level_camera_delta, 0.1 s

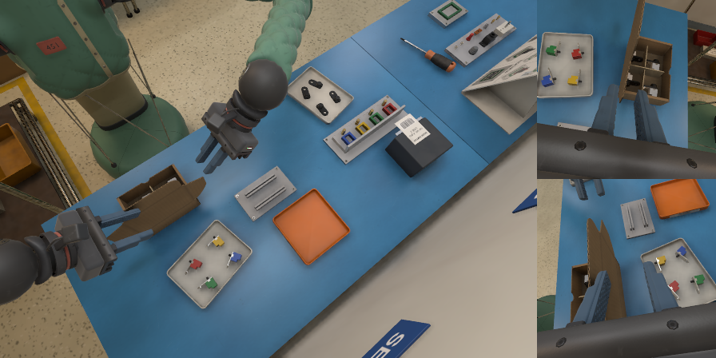R -233 578 127, 61 64 46, 60 0 -80, 40. L -116 590 262, -57 71 -42, -59 0 80, 20. Base. Camera 1692, 3 93 36, 100 -3 0

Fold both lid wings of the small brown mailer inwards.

R500500500 L494509496500500500508 B500500500
